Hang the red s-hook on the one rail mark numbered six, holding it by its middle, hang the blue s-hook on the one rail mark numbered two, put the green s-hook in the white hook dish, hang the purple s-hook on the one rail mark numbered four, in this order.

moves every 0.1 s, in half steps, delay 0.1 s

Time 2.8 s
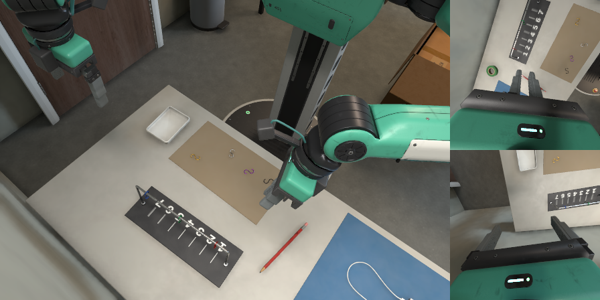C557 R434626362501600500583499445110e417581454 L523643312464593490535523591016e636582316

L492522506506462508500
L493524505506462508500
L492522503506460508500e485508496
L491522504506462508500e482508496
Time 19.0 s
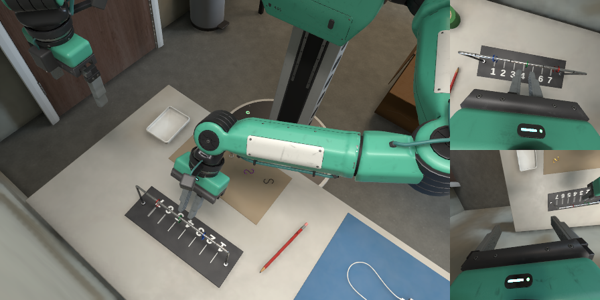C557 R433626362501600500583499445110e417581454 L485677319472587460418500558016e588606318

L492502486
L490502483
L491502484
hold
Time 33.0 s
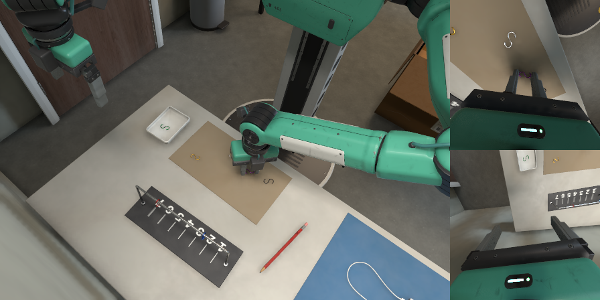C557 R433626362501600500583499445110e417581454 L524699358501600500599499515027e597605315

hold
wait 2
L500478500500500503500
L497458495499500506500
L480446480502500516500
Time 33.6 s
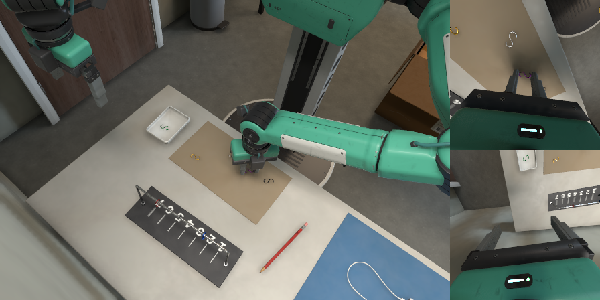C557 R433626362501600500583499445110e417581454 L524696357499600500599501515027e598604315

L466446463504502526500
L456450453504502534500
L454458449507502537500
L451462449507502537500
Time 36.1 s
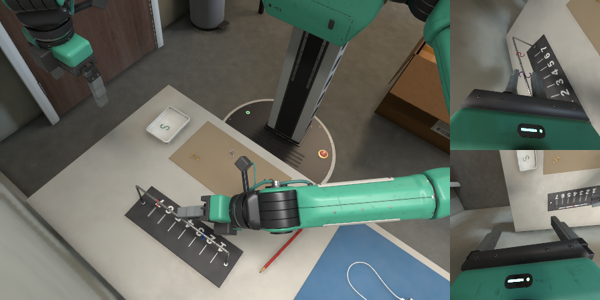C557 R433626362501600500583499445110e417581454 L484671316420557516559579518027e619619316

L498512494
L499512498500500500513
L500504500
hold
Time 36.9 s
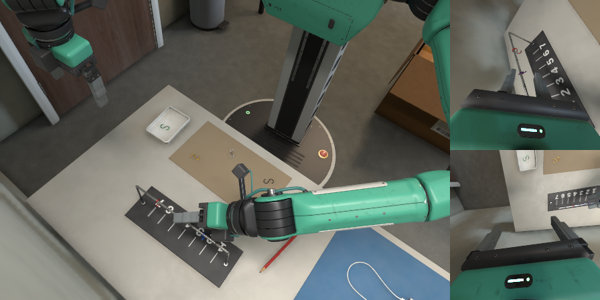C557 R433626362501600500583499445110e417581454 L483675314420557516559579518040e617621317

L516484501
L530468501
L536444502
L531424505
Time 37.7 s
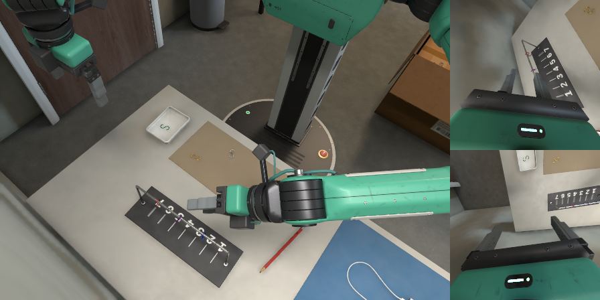C557 R433626362501600500583499445110e417581454 L492653314419557516559579518040e629608315

L505472504500500500500
L503488500
hold
hold
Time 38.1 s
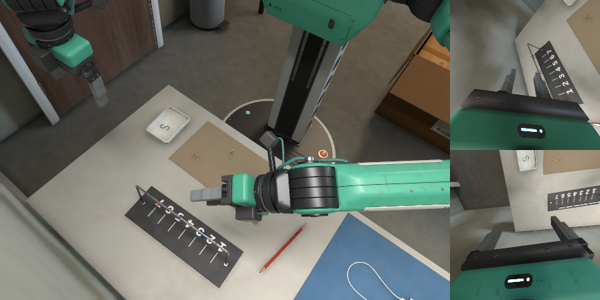C557 R433626362501600500583499445110e417581454 L493648315420557516559579518040e630607315

hold
hold
hold
hold
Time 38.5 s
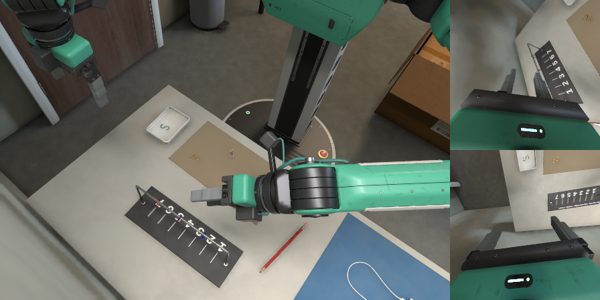C557 R434626362501600500583499445110e417581454 L493648315420557516559579518040e630607315

hold
hold
hold
hold
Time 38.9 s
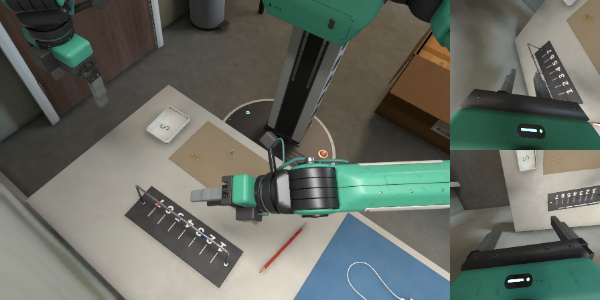C557 R434626362501600500583499445110e417581454 L493648315420557516559579518040e630607315

hold
hold
hold
hold
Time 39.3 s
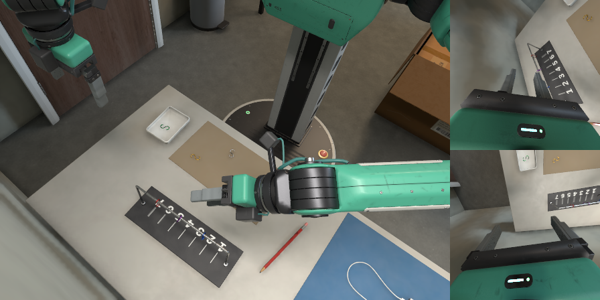C557 R434626362501600500583499445110e417581454 L493648315420557516559579518040e630607315

hold
hold
hold
hold
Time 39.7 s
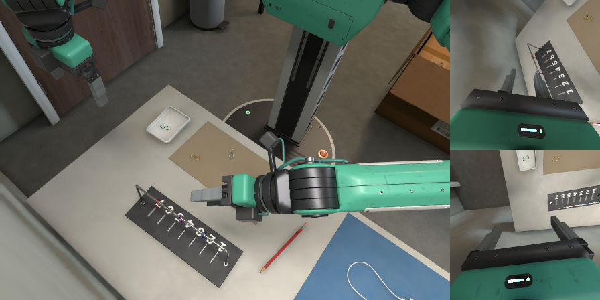C557 R434626362501600500583499445110e417581454 L493648315420557516559579518040e630607315

hold
hold
hold
hold
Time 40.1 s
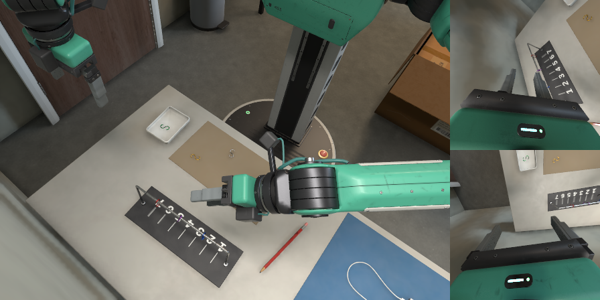C557 R434626362501600500583499445110e417581454 L493648315420557516559579518040e630607315

hold
hold
hold
hold
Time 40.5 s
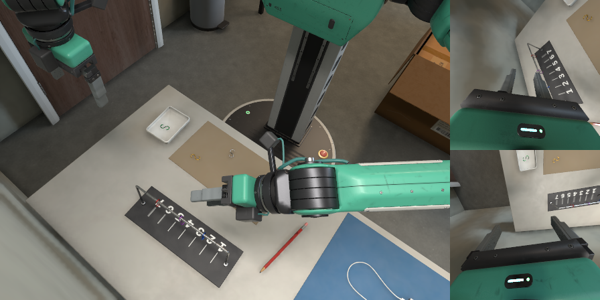C557 R434626362501600500583499445110e417581454 L493648315420557516559579518040e630607315

hold
hold
hold
hold
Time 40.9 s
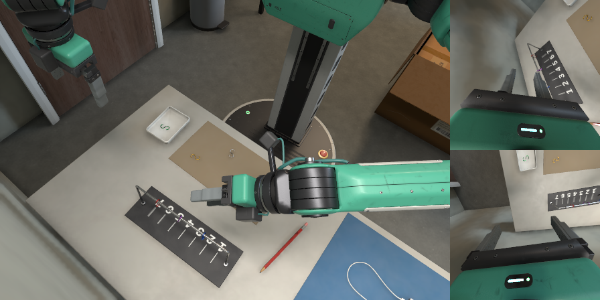C557 R434626362501600500583499445110e417581454 L493648315420557516559579518040e630607315

hold
hold
hold
hold
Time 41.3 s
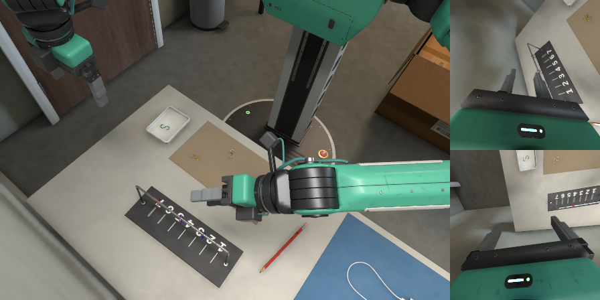C557 R434626362501600500583499445110e417581454 L493648315420557516559579518040e630607315

hold
hold
hold
hold
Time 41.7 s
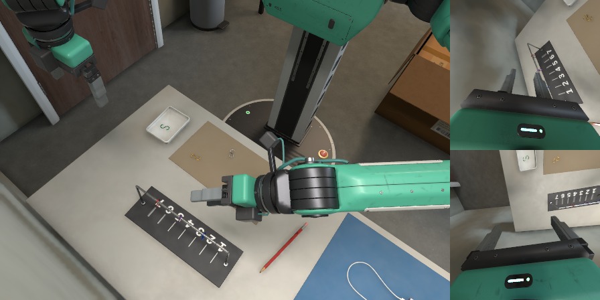C557 R434626362501600500583499445110e417581454 L493648315420557516559579518040e630607315

hold
hold
hold
hold
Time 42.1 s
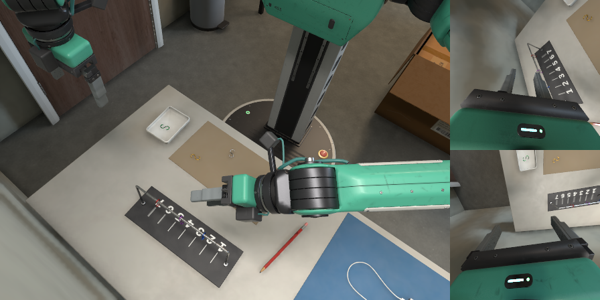C557 R434626362501600500583499445110e417581454 L493648315420557516559579518040e630607315

hold
hold
hold
hold
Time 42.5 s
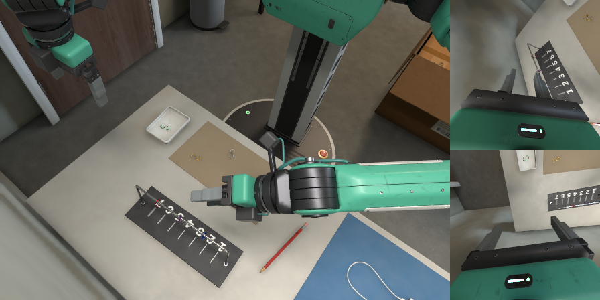C557 R434626362501600500583499445110e417581454 L493648315420557516559579518040e630607315

hold
hold
hold
hold
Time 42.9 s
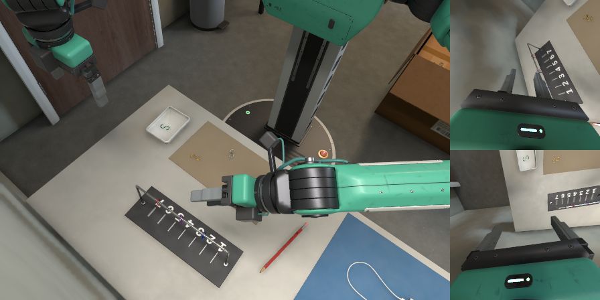C557 R434626362501600500583499445110e417581454 L493648315420557516559579518040e630607315

hold
hold
hold
hold
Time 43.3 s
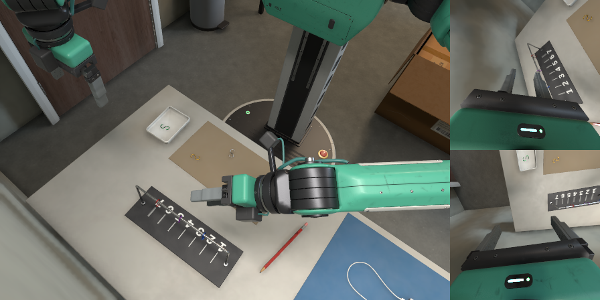C557 R434626362501600500583499445110e417581454 L493648315420557516559579518040e630607315

hold
hold
hold
hold
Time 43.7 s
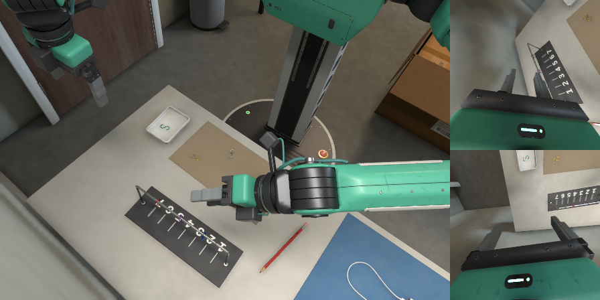C557 R434626362501600500583499445110e417581454 L493648315420557516559579518040e630607315

hold
hold
hold
hold
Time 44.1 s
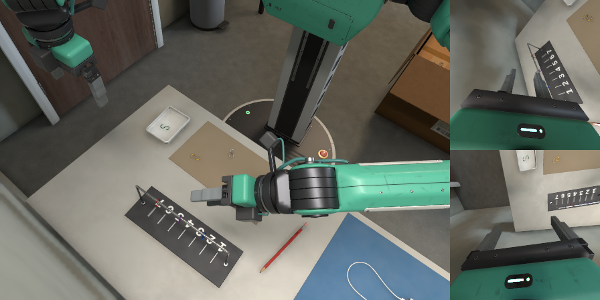C557 R434626362501600500583499445110e417581454 L493648315420557516559579518040e630607315

hold
hold
hold
hold
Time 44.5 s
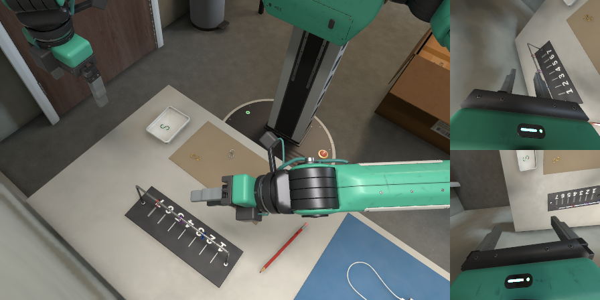C557 R434626362501600500583499445110e417581454 L493648315420557516559579518040e630607315

hold
hold
hold
hold
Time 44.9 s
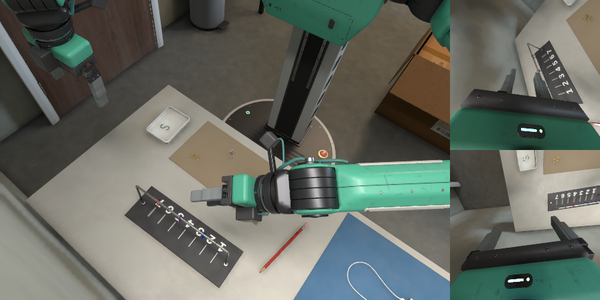C557 R434626362501600500583499445110e417581454 L493648315420557516559579518040e630607315

hold
hold
hold
hold
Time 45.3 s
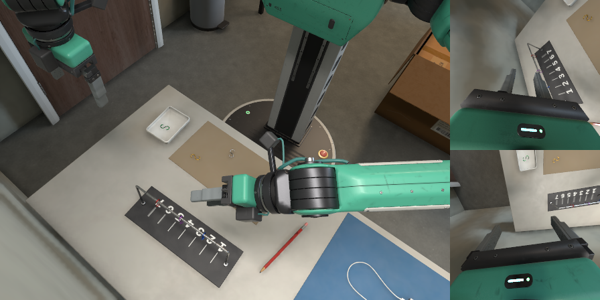C557 R434626362501600500583499445110e417581454 L493648315420557516559579518040e630607315

hold
hold
hold
hold
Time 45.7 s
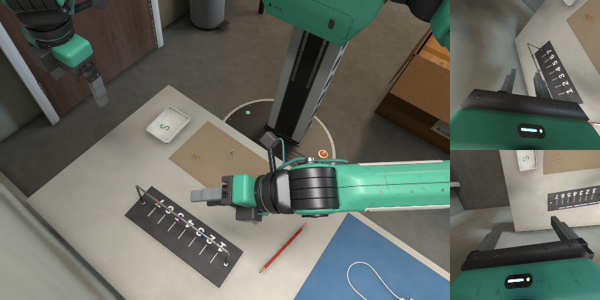C557 R434626362501600500583499445110e417581454 L493648315420557516559579518040e630607315

hold
hold
hold
hold
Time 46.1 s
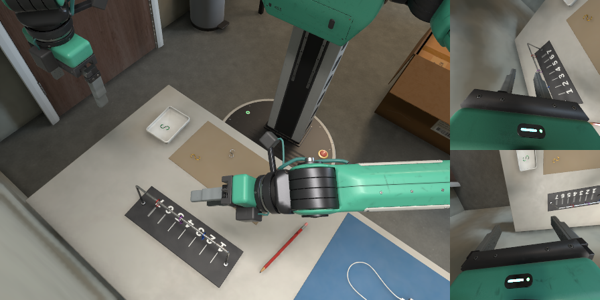C557 R434626362501600500583499445110e417581454 L493648315420557516559579518040e630607315

hold
hold
hold
hold
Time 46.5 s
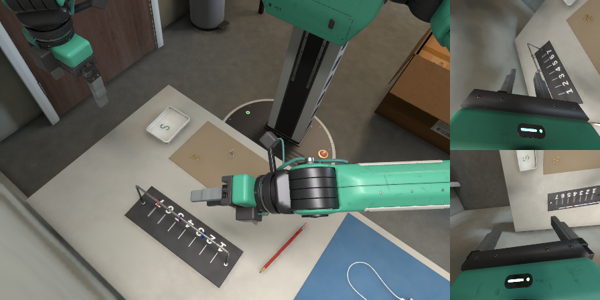C557 R434626362501600500583499445110e417581454 L493648315420557516559579518040e630607315

hold
hold
hold
hold
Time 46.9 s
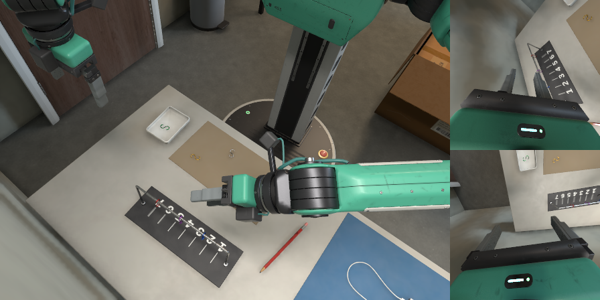C557 R434626362501600500583499445110e417581454 L493648315420557516559579518040e630607315

hold
hold
hold
hold
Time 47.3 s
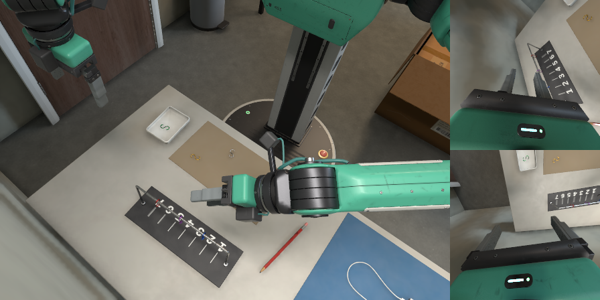C557 R434626362501600500583499445110e417581454 L493648315420557516559579518040e630607315

done
